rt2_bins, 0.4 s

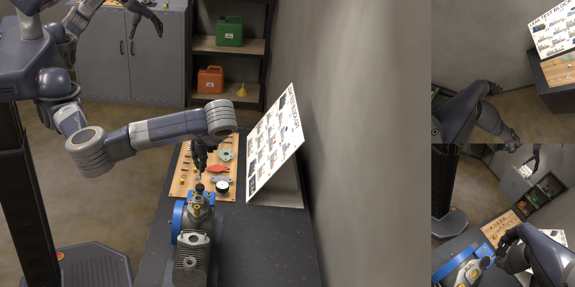R 425 -454 247, 1 2 -100, 6 100 2, 18, tips 15 29 125, 23 63 125, 6 63 126, -10 43 56, -22 42 51. L 422 298 359, 0 0 -100, -100 0 0, 96, tips 15 12 123, 21 -106 124, 4 -106 125, -13 -107 122, -28 -104 102. Base. Camera 155 -1294 887, 29 79 -55, 95 -32 4

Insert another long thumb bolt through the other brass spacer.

0 107 74 122 128 128 86 245 128 128 128 128 128 128 128 128 128 128 128 128 128 128 128 128 128 128 128 128 128 0 128 128 128 128 128 128 128 128 128 128 128 128 128 128 128 128 128 128
